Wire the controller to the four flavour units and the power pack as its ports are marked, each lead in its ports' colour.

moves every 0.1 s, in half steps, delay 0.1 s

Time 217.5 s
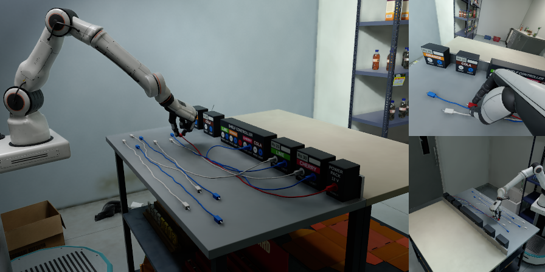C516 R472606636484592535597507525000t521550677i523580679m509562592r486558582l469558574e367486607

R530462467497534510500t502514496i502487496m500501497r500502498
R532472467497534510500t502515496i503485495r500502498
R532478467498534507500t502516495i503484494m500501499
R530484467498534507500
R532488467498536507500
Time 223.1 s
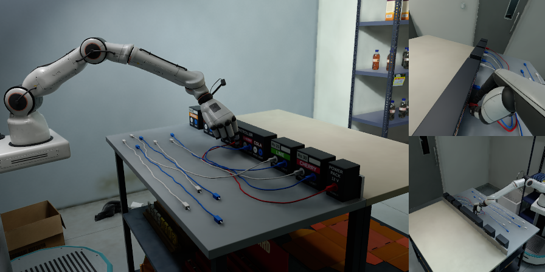C516 R528611606533593518538504407000t519552677i523580679m509564589r485561580l468559572e393515617

R507502512
R506502515
R507500514
R509500512
R510504509
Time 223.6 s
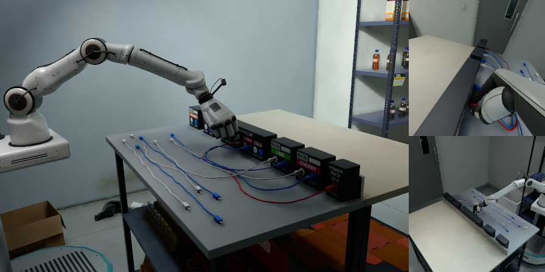C516 R528611606533593517537504407000t519553676i523580679m509564589r485561580l468559572e394515617

R510508509
R507508512
R506506515
R506504517
hold
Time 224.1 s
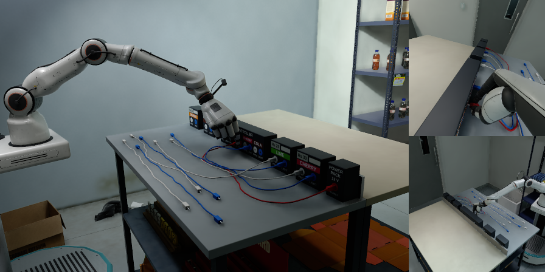C516 R529611606533593517537504407000t517554676i522581680m509564589r485561580l468559572e394516617

hold
hold
R506504517
hold
R508502516
R509502514
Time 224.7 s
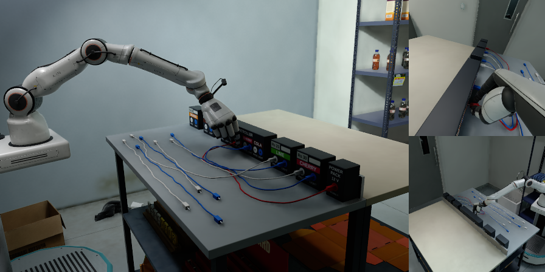C516 R529611607533593517537504407000t518554676i522582680m509564589r485561580l468559572e394516618

R509506512
R508510510
R507508512
R504508516
R504506516
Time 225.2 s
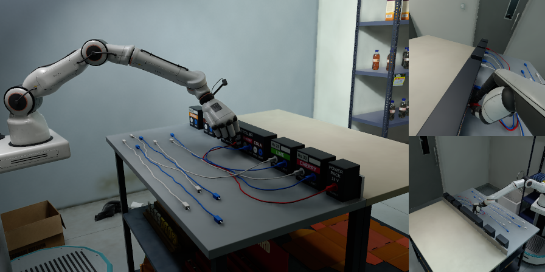C516 R529611607533593518537504407000t517554676i523582680m509564589r485561580l468559572e394516618

R506504515
hold
hold
R503500507t504514496i503482494
R498498501t502505499i501494498
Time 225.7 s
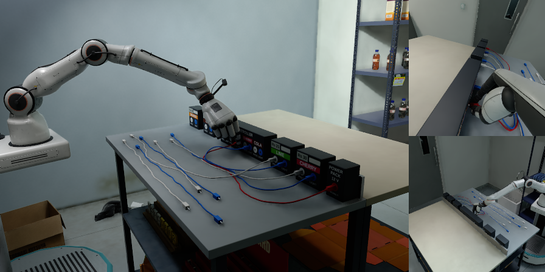C516 R529611607533593517537504407000t517554676i523582680m509564589r485561580l468559572e394516617

Rt500499500i500501500
R497500503i500501500
R489500500t500498500i500501500
R480500497500500500500t500498500i500502500
R474500493t501495500i499506499m500499502r500499502l500499502
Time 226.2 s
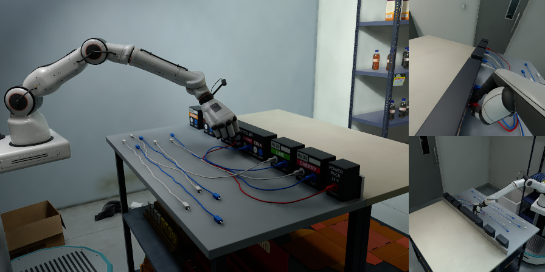C516 R528612607533593518538504408001t517551676i523584680m509564589r485561580l468559572e393514617

R476502492500502500500t502494500i499504499m500501505r500500505
R483510496t503497500i499501499m500500507r500497508l501497507
R489518498t503500500i500498499m500496508r500499504l501499504
Rm499498509r500496506l502498507
R497502499r500497505l501499506
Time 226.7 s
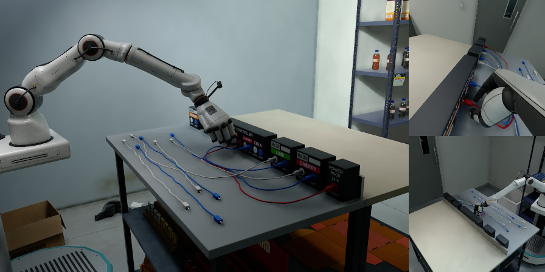C516 R524615605533593518537504407005t520547676i522587678m510561598r486559587l469557578e392512617

Rm499502505r500499506
Rm500500503r500500503
Rt500501500i500498500m500500503r500501502l501500501
Rt500504500i500495500l501500501
hold
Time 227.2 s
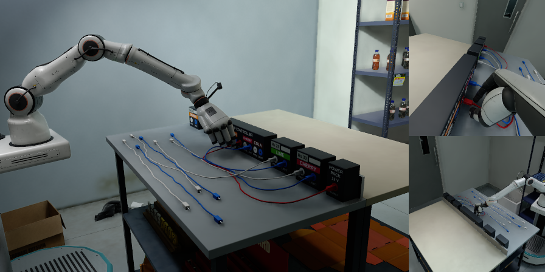C516 R524615605533593518537504407005t521548676i522586678m509562605r486557593l469555584e392512617

Rt500504500i500495500
Rt500503500i500495500
Rt500503500i500495500
Rt500503500i501494500
Rt501500500i500498499
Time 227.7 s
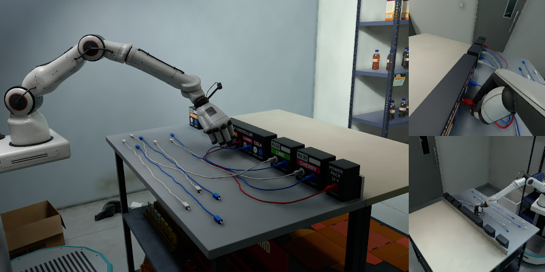C516 R524615605533593518537504407000t521553677i523578679m509562606r486557593l470555585e392512617

Rt501506498i501492497m500500498r500500499l500500499
Rt501512496i502487495m500499495r500500496l501500496
Rt502516496i503484495
Rt501515496m500500495r500500496l501501496
Rt501509498i502491497m500500495r500500496l501501496
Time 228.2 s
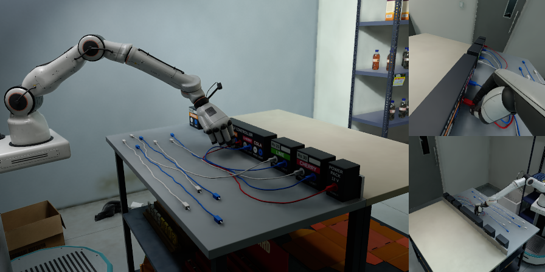C516 R524615605533593518537504407000t521554676i523576678m509561602r486557590l470556582e392512617

Rt501511497i502488496r500501496
Rt501513496i502486495m500500496r500501496l501501497
Rt501516495i502483494m500500496r500501496l500501497
R499494503t502517494i503481493m500500496r500501496l500501497
R501492502t502515495i503483494m500500496r500501496l500501497
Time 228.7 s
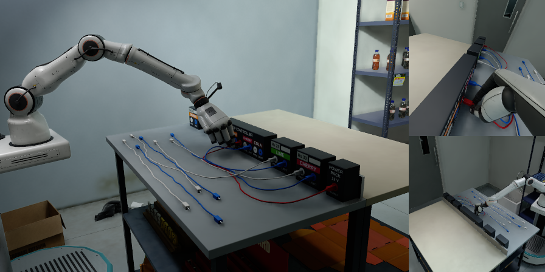C516 R524615605533593518537504407000t521555677i523576679m509562594r486558584l470558576e392512617

R501490504t502517494i503481493m500501496l500501497
R505490507t502519493i503479492r499502498
R506490511i504479492m500502498l500501498
R509490512r499502499l500501499
R511490513
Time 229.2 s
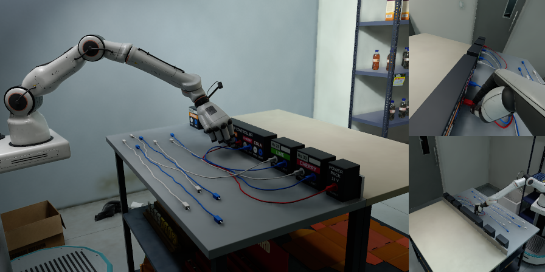C516 R524614605533593517537504407000t520556676i523577679m509563590r486560580l469559572e392512617

R513490517
R511490519
R512488521
R513486519
R513490512
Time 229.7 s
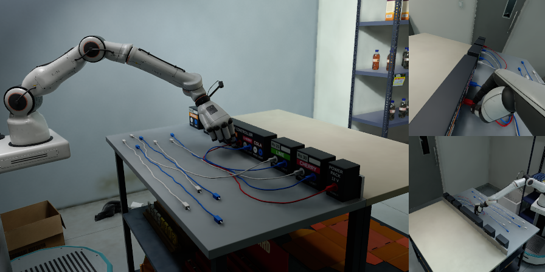C516 R525613606532593517536504407000t520557676i523578679m509564589r486561580l469560572e392513618

R515490511
R516492513
R515492518
R514492520
hold
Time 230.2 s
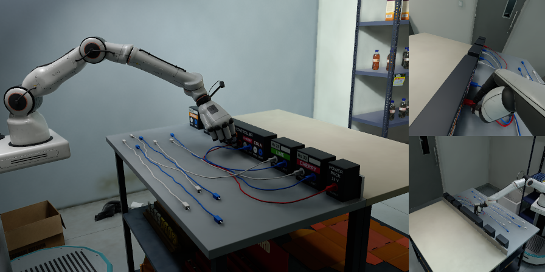C516 R525613606532593517536504407000t519557675i523579679m509564589r486561580l469560572e393514618

R515490518
hold
hold
R505494509t504514495i504479492m500500501l501499501
R498496501t503504498i502491496m500501504r500499502l502497503
R498496501t502493500i499506499m500498508r500497509l502497509
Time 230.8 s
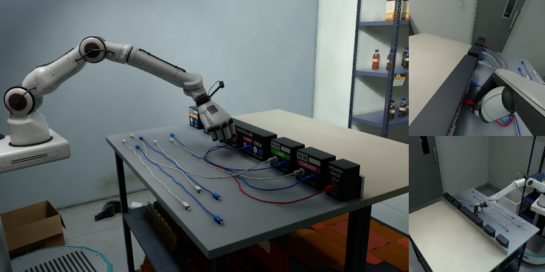C516 R525614606533593517537504407000t521557676i524578679m509564591r486560580l469558573e392513617

R499496503t501489501i498510500m500498513r500497512l501498507
Rt501488501i499508499l500499505
R499492503t500493501i499506499m500500507r500499506l500500502
R501482508t500498501i500501500r500500503l500500502
R502466516500498500500t500501500l500500502
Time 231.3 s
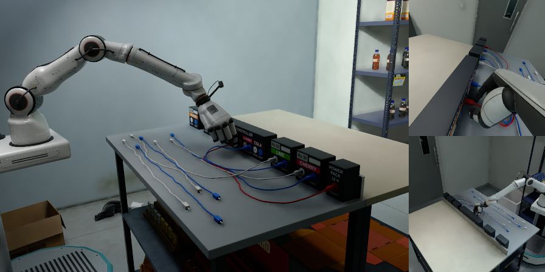C516 R526612607533593518537504407008t521545677i522587678m509562605r486557593l469556581e392512618

R485454518500492500500t500501500l500500503
R466448519503486501500i500496499
R446452527505478502500l501500502
R434458535508468504500i500499500
R432470540508464505500
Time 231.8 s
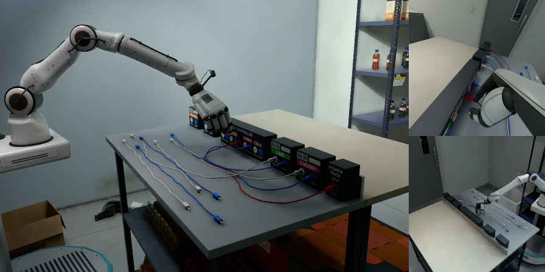C516 R516601614529592526552507415007t522546677i522586678m509562605r486557594l470556584e381498617

R436478541509464507500
R443488543508464510500
R447492541508464510500
R449494540507464508500
R451496540507464506500
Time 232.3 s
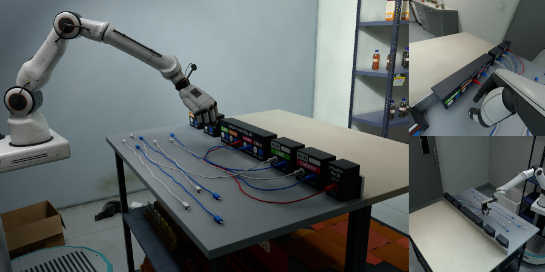C516 R500597627512592538576517437007t522546677i522586678m509562605r486557594l470556585e371489615

R450498542504462505500
R448500545503462503500
R448502545503462501500
R448502545500462500500
R447504547499462496500
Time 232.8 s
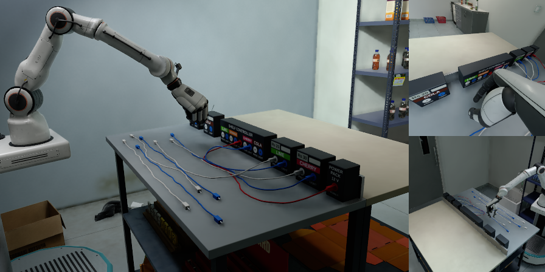C516 R486598639496591540593518467007t521546677i522586678m509562605r486557594l470556585e365485614

R448506549500462494500
R449508547502464493500
R451510546501466491500
R451512546501468491500
R450514549501468491500
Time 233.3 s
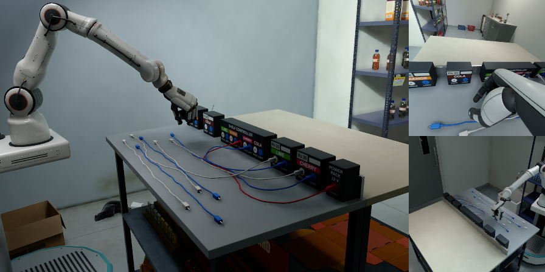C516 R472600652491593537599510499007t522546677i522586678m509562605r486557594l470556585e359482616

R449518551504468492500
R449524553504470494500
R453528552502474495500
R461532544501480497500
R475528531
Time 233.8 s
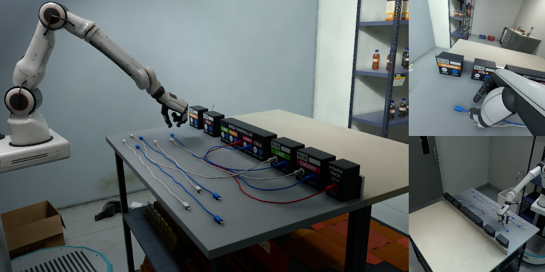C516 R460607665487593534597504525007t522546677i522586678m509562605r486557594l470556585e358481618

R486522520503496501500
R493512509
hold
hold
hold
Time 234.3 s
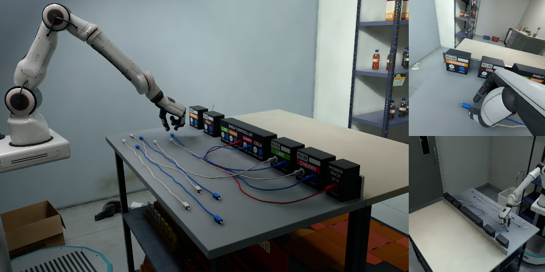C516 R458611668486593535596505526007t522546677i522586678m509562605r486557594l470556585e360482619

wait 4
R498504507
R497512516
R498522522
R498526522
R497528516
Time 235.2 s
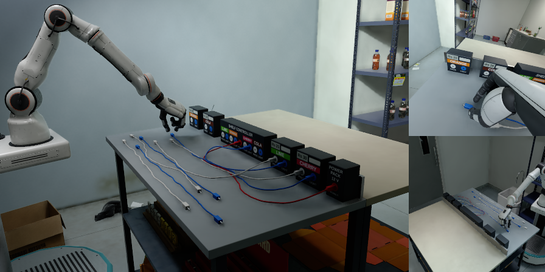C516 R458614672486593535596505526007t522546677i522586678m509562605r486557594l470556585e363484621

R499524509
R499520503
R498510501
R497508499
Ri499502500
